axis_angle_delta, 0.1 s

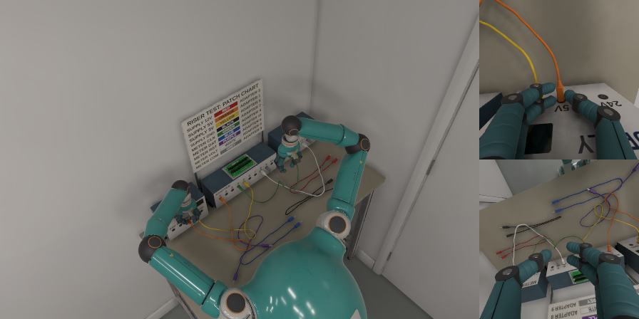R 363 -276 1180, 7 -1 -100, 27 96 0, 22, tips 0 -20 146, 12 19 147, -12 19 147. L 572 112 935, 3 0 -100, 14 99 1, 12, tips 0 16 145, 12 -14 146, -12 -11 146. Base. Camera -342 419 2305, 56 -37 -74, -62 -78 -8

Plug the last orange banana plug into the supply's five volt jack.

right position: 0.7 -4.7 -2.5; rotation: 0.01 0.00 -1.00 8.3; gripper: 2.2; thumb: 0.0 0.0 0.0; index: 0.0 0.0 0.0; middle: 0.0 0.0 -0.1
left position: -2.6 0.3 3.1; rotation: -0.01 -0.09 1.00 0.3; gripper: 1.4; thumb: 0.0 0.0 0.0; index: 0.0 -0.1 0.0; middle: 0.0 -0.4 0.0
base: 0.0 0.0 0.0
